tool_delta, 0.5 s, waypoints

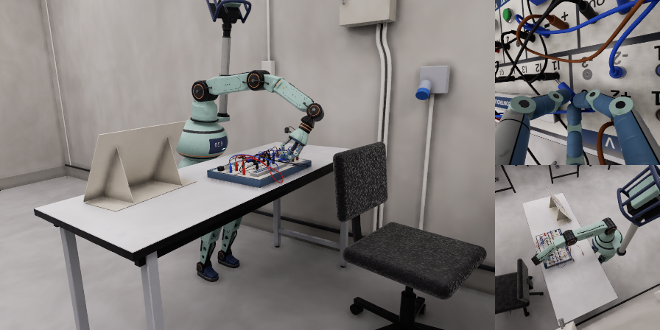R 172 362 1648, -56 82 -12, 80 57 18, 5, tips 0 -18 147, 7 -1 142, -7 -1 142. Base. Camera 1174, -1 23 97, 100 3 0

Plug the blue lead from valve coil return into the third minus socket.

R504464452501498522505t500501500i483496488m518498489
